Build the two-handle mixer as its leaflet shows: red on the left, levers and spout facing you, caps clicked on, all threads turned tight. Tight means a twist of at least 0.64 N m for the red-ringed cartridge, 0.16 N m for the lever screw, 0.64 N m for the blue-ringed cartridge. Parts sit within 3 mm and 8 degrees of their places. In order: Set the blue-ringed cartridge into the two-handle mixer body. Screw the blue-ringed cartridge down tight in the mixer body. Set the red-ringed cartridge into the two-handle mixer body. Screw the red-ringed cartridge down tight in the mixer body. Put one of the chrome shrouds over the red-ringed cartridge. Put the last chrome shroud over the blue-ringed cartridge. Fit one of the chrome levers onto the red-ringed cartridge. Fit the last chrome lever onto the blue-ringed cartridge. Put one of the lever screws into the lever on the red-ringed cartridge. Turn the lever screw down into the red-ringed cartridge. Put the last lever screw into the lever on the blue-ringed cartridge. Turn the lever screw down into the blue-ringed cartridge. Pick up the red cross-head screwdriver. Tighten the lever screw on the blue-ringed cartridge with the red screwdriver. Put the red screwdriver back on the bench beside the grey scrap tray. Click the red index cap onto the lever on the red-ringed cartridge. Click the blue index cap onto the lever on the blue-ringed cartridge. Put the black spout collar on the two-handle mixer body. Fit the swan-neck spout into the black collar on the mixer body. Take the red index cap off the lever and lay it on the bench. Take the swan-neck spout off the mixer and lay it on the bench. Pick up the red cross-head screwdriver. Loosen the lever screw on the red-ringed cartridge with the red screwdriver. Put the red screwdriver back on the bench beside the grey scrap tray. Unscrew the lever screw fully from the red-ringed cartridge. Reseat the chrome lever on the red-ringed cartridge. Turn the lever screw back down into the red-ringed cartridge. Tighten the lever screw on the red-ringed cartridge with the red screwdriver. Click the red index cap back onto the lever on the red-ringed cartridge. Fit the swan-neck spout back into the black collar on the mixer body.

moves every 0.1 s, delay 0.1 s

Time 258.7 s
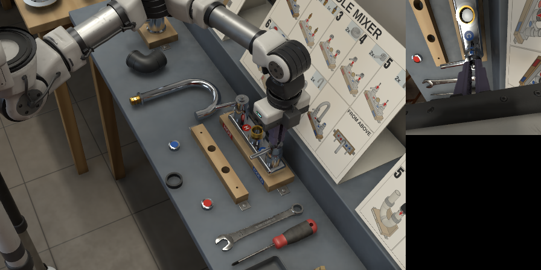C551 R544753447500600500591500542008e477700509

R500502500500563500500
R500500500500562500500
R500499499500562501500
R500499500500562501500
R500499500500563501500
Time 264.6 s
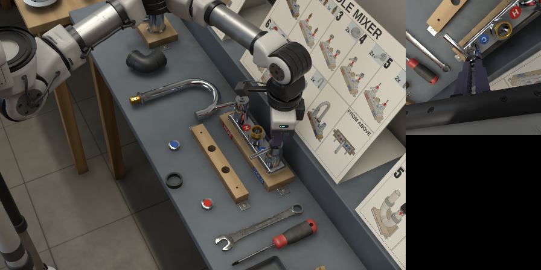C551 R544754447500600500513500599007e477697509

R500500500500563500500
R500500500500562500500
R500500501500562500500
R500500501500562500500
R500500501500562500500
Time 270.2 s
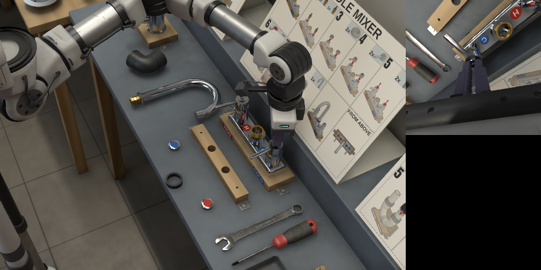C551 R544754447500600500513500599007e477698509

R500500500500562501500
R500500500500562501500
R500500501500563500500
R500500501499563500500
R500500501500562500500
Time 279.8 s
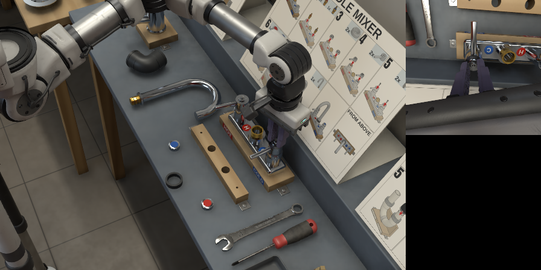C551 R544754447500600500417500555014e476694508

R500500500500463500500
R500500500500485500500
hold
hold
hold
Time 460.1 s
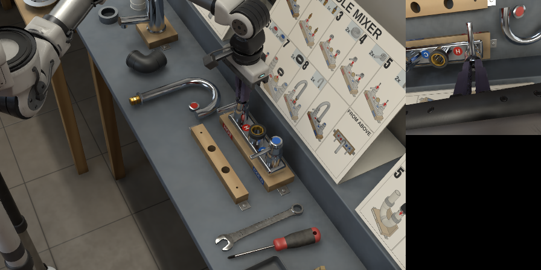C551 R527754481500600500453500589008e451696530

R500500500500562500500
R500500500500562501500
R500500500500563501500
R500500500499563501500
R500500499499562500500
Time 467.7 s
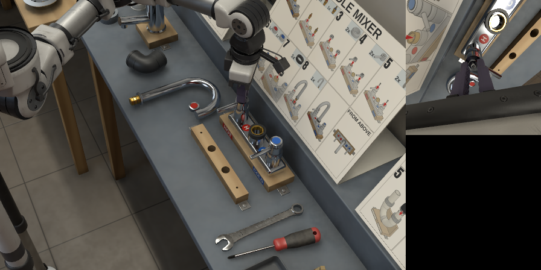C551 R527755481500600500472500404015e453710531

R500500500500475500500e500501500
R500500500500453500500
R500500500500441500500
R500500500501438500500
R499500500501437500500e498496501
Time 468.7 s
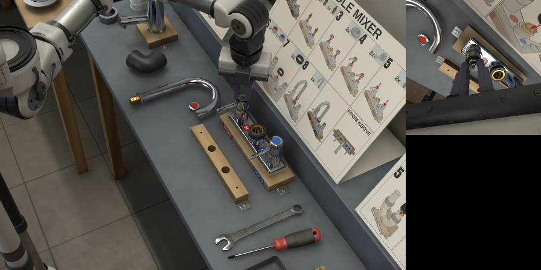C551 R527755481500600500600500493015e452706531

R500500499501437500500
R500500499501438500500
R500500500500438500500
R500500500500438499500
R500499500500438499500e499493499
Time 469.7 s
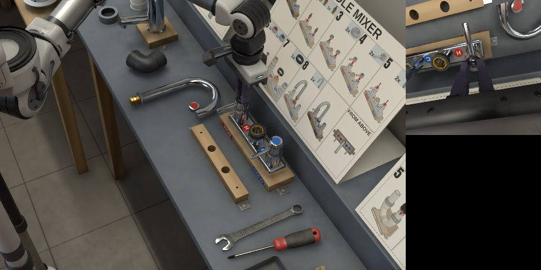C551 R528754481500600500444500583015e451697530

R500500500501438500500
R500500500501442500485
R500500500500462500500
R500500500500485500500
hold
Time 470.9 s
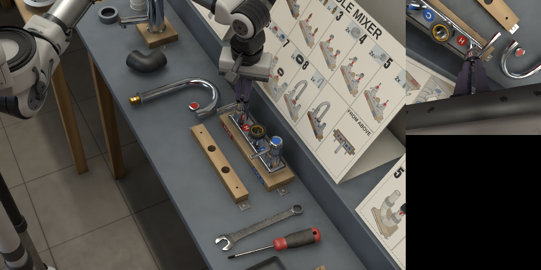C551 R527755480500600500405500530008e450692529

R501500500499562500500
R501500500499563500500
R501500500499563500500
R501500500499562500500
R500500500499562500500
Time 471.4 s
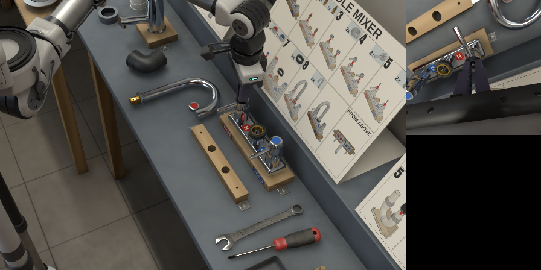C551 R527755481499600500496500600008e451699530

R500500500499562500500
R500500499499563500500
R500500499499563500500
R500500499499562500500
R500500499499562500500
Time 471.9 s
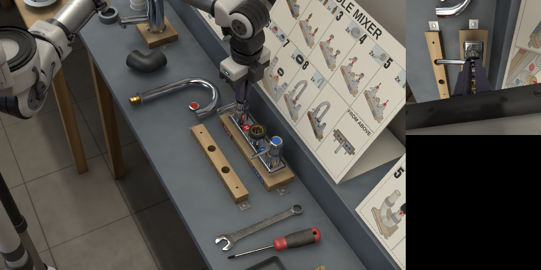C551 R527755481500600500583500556008e452702531

R500500499499562501500
R500500499499563501500
R499500499499563501500
R499500500499562500500
R499500500500562500500
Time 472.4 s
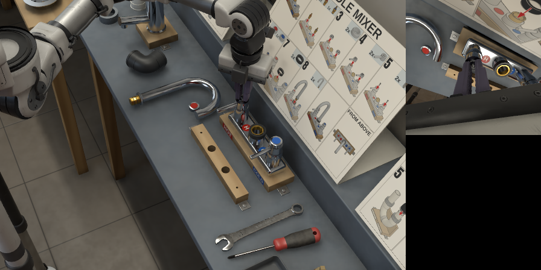C551 R527755481500600500587500451008e452706531

R499500500500563501500
R499500500500563501500
R499500500500562501500e503509499
R499500500500558501510
R499500500500538501507
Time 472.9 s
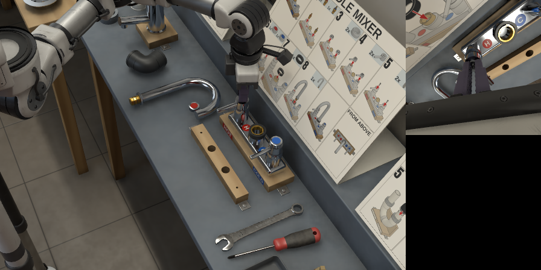C551 R528755481500600500484500401008e453711531

hold
hold
R500500500500496500500
R500500500500475500500
R500500500500452500500
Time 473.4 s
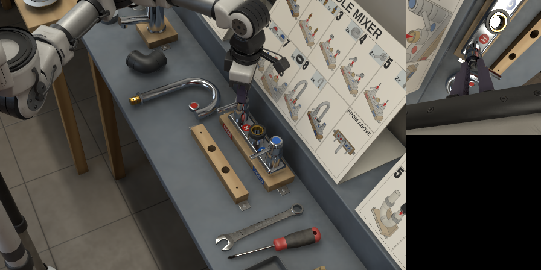C551 R527755481500600500477500403015e453711531

R500500500501440500500
R500500500501438500500
R500500500500438499500
R500500500500438499500e498498501
R500500500500437500500
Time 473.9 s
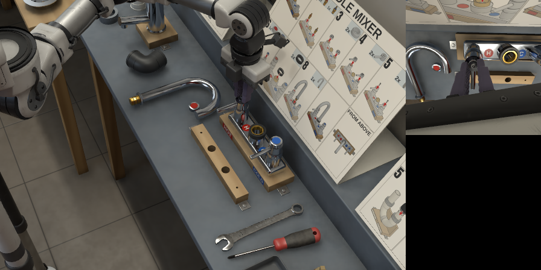C551 R527755481500600500581500441015e452707531

R500500499500437500500
R500500500500438500500
R499500500501438500500
R500500500501438500500
R500500499500438499500e500495499
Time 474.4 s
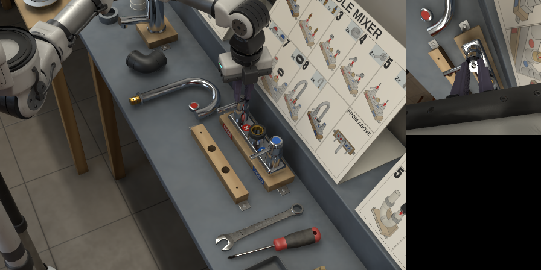C551 R527755481500600500593500537015e452704531

R500500500500437499500
R500500500500437499500
R501500500501438500500
R500500500500438500500
R500500500500438500500e499492499
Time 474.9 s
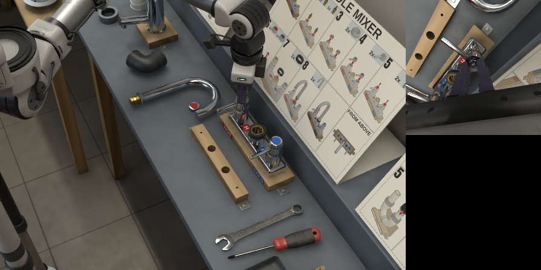C551 R527755480500600500496500600015e451699530

R500500500500438500500
R501500500501437500500
R501500500501437500500
R500499500501438499500e498489498
R500499500500442499485
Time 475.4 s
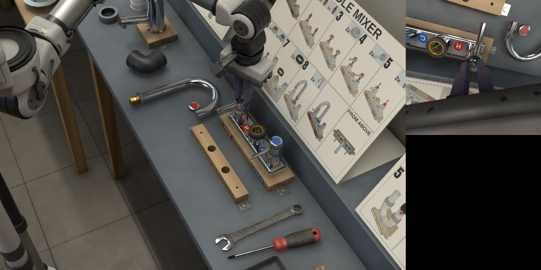C551 R528755480500600500408500540015e451693529

R500500500500462500500
hold
R500500500
hold
hold
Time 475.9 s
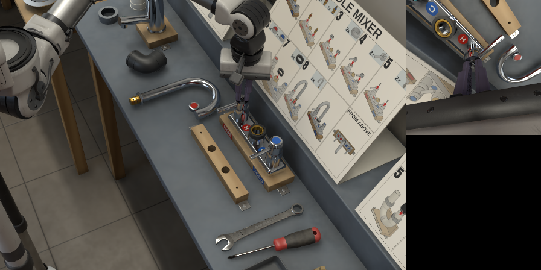C551 R527755481500600500400500508008e451692529

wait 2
R500500500500525500500
R500500500500549500500
R500500500500561500500
R500500500499562500500
R500500500499563500500
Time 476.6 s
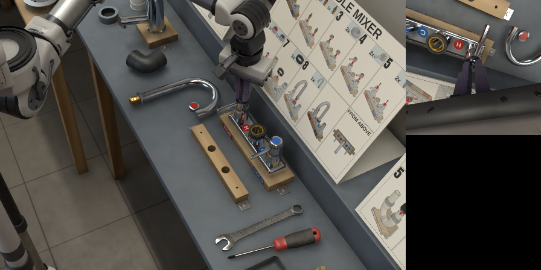C551 R527755481500600501420499559008e451695529

R500500500499562500500
R500500500500562500500
R500500500500562500500
R500500500499563501500
R500500500499563501500
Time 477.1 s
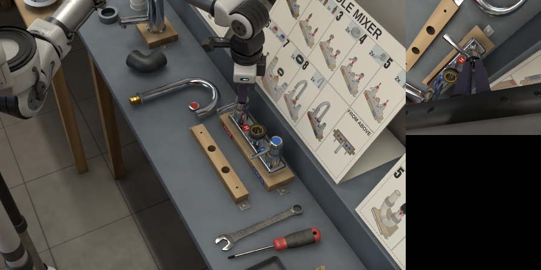C551 R527755481500600501518499598008e451700530

R500500500500562500500
R500500500500562500500
R500500500499562501500
R500500500499562501500
R500500500500563500500
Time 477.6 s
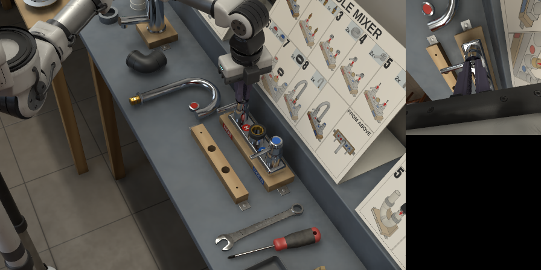C551 R527755481500600500596500526008e452704531

R499500500500563500500e502510500
R499500500500562501500
R499500500500562501500
R500500500500562501500
R500500500500563501500
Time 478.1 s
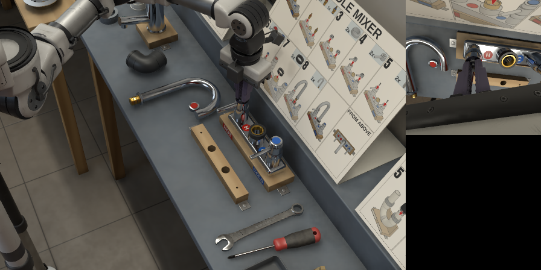C551 R527755481501600500557500418008e453709531

R500500500500563501500
R500500500500558501500
R500500501500537500500
R500500501500515500500
hold
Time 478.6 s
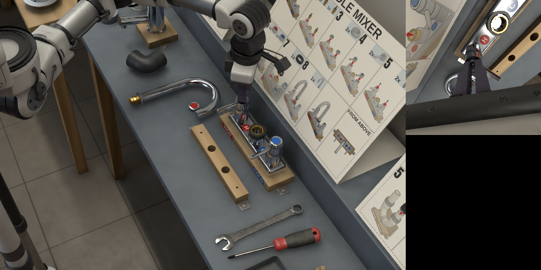C551 R528755481500600500474500403008e453710531

hold
R500500500500500500510
hold
hold
hold
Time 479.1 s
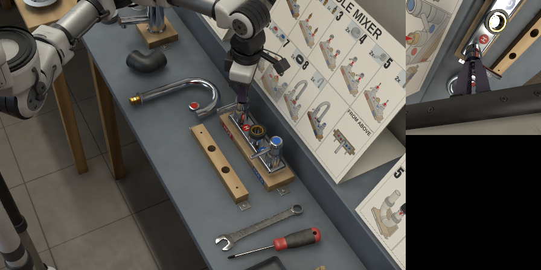C551 R528755481500600500471500404008e453711531

hold
hold
R500498499
R502487493500498499500
R506476483501495498530e510473491
R512478465501492497500e519469484
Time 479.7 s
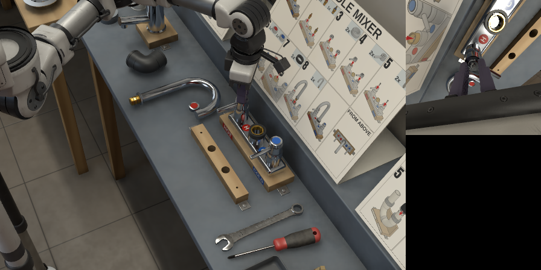C551 R528753480500600500472500404018e454710530

R517487450501491497500
R520496443500490496500
R521500442500489496500
R520503441500489496500
R521504441500490496500
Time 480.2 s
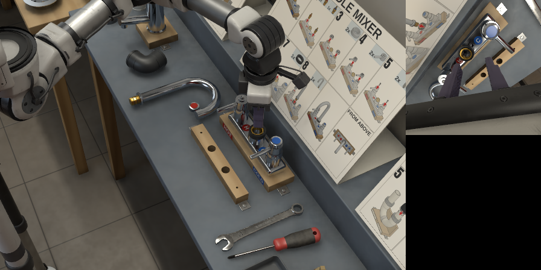C551 R536747456506600502489502401048e469699518

R521506441500490495500
R521507442500489495500
R520509442500489495500
R522512443500490495500
R522519447499490495500
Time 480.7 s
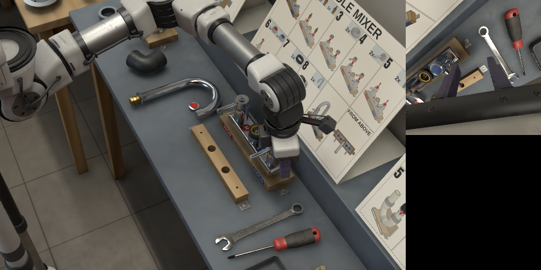C551 R547750425513599504508503400048e486698496

R522525453499490495500
R519531465499491496500
R515533479499493496500
R510528492499495497500
R506520498
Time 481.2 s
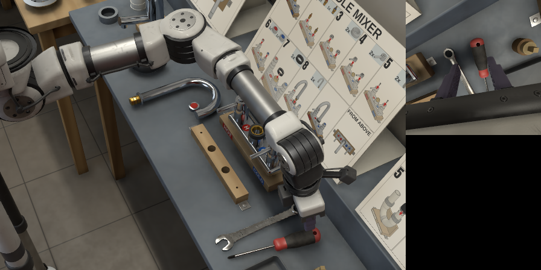C551 R556763403519598506525501403048e495704476

R503511501
hold
hold
hold
R502510498500501500500
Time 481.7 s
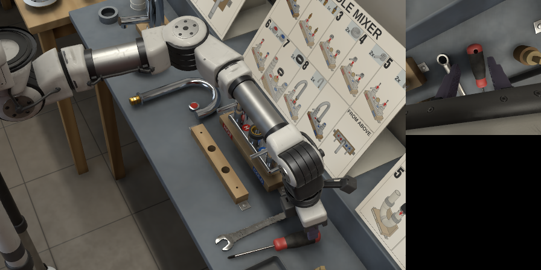C551 R558769403520598506527500404048e496707475

R504520497500502500500e502514497
R505524498500502500500
R505521500
R504519500
R503517501
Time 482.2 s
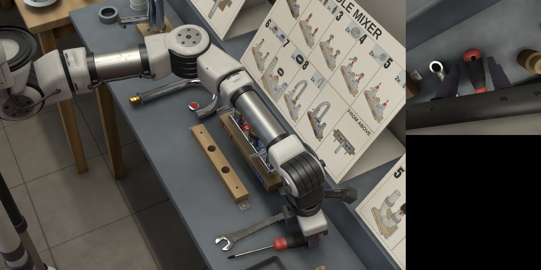C551 R560777402520598505525500403048e497712474

R502511501
hold
hold
R500499500500500500460
R500500500500500500460
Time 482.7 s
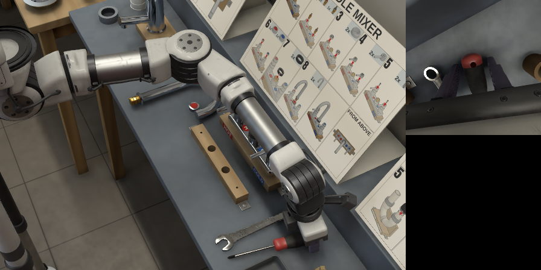C551 R561782403520598505524500403048e497714474

R500500500500500500460
R500500500500500500460
hold
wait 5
R510473502504500487500
R519447505507500474500
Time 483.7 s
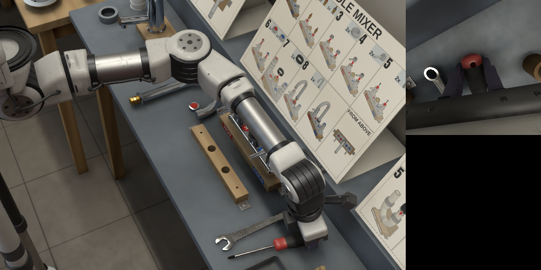C551 R561782403520598505524500403032e497714474

R519436505508500467500
R513445504508500467500e493466506
R508453503509500467500e493472504
R503456501509500468500e495476498
R498460500509500468500
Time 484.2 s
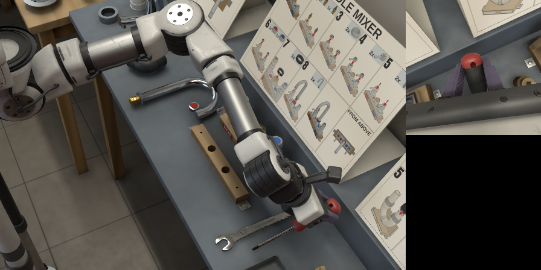C551 R568755405567572517524500403032e494696477

R494465498509499467500
R490471497509499467500
R487475496509500467500
R485481496509500467500
R484488496508500469500e504495465
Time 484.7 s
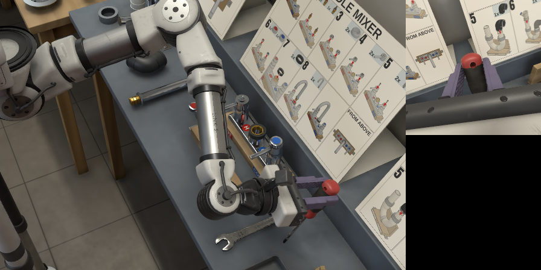C551 R565738404595520524524500403032e493688471

R489500497505500480500e502493468
R495508498e502499480
R499513501e502504490
R501512501e502504494
R501507500
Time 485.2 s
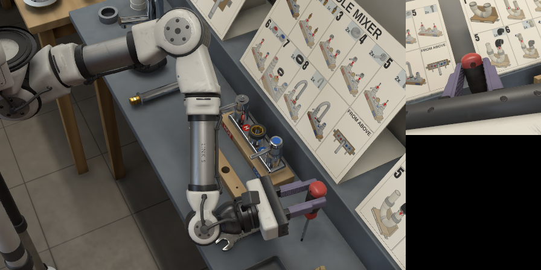C551 R560738402596490524524500403032e495687459

hold
hold
R500507500498500509500
R499509499496500517500
R497510499494500521500
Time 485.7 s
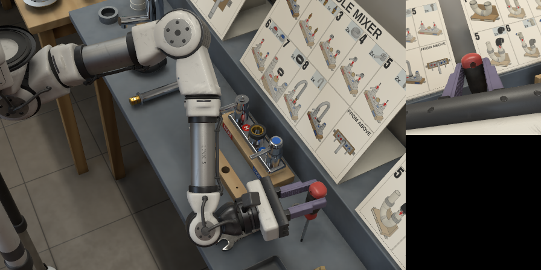C551 R560739403597492525525500403032e494687459

R497510499494500521500
R497510498494501521500
R497510498494501522500
R496510499494501522500e496501521
R496510499494501521500e497505520
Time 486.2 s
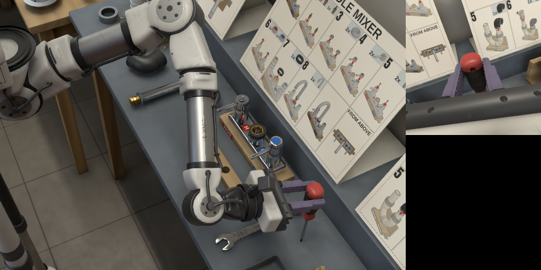C551 R559740402594526524525500403032e491681467

R497510499494501521500
R497510498494501521500
R496510498494501522500
R495510499494500522500
R496509500495500522500
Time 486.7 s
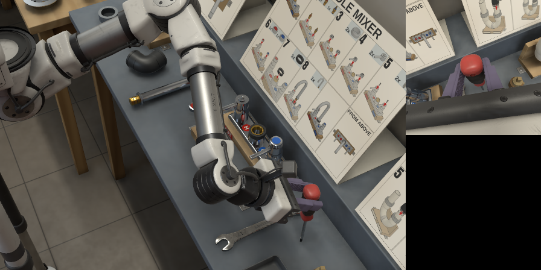C551 R557741401580557520525500403032e490682474

R496509499495501522500
R496509499495501522500
R495508499495501522500
R495508499494500522500
R495508499494500522500
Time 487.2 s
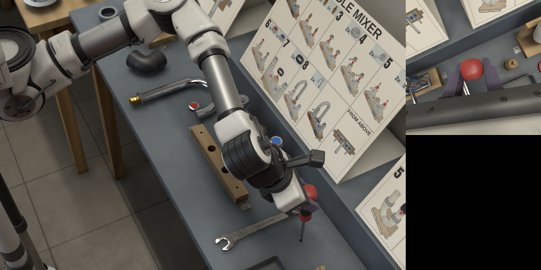C551 R556742401556582514525500403032e490684477

R495507499495501521500
R495507498495501521500
R495506499494501521500
R495506499494500522500
R495506498494500522500
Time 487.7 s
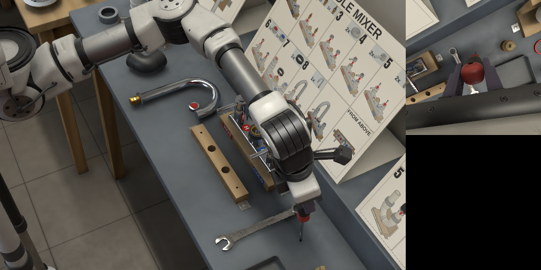C551 R553743401522597505525500403032e493691474

R495504498495501520500
R497498498496501513500
R499490499
R499481499
R499476500500500500500
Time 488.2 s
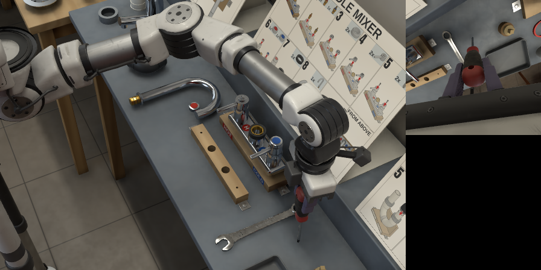C551 R552742400500600500525500403031e495693470

R499483500
hold
hold
hold
R500492500500499500500
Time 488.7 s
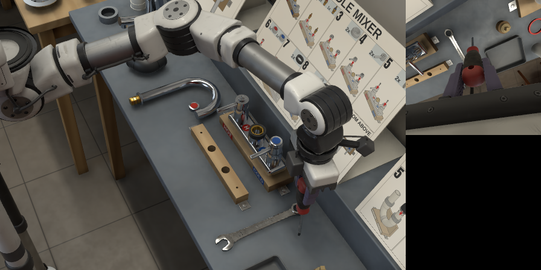C551 R552735400500600500525500403031e494690469

R500481501500496500500
R498463507500482499500
R494451516499467499500
R489450532499458499500
R485459546499455499500
